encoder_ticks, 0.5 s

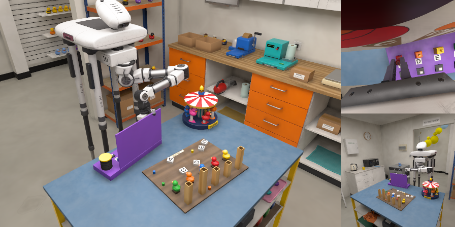R joints -50 96 90 141 -79 -87 -99, 586 -102 942, 25 3 -97, 12 -99 0, 13. Torso joints 668. Base. Camera 1594 -923 1846, -61 60 -52, 70 71 0
1483,3142,3075,3648,1149,1056,927,13,668,0,0,2048

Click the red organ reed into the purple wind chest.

1485,3138,3091,3646,1165,1063,925,0,667,0,0,2048
